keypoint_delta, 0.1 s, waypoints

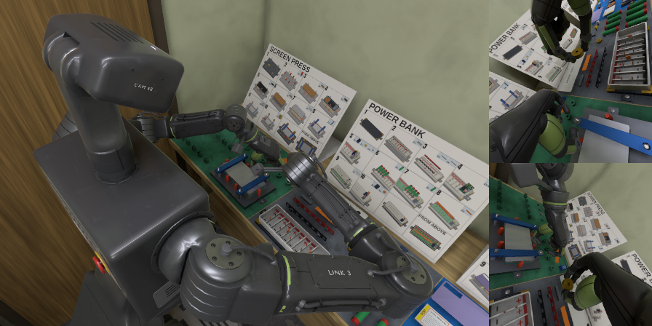R 154 725 635, 13 98 11, 11 -13 99, 18, tips 15 30 124, 24 63 125, 5 63 125, -10 43 56, -22 42 51. L 83 800 743, 0 100 0, -99 0 11, 16, tips 17 -25 108, 18 -68 108, 6 -44 67, -10 -41 59, -22 -41 53. Base. Camera 862, 1 72 70, 100 -1 0

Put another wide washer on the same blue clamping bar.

R500500500501498514498501486t501509497i499495499m501496498r500499500l501499500 L492495516500501502500501502t500499499i500499500m500501505r500501505l501502504 B500500500
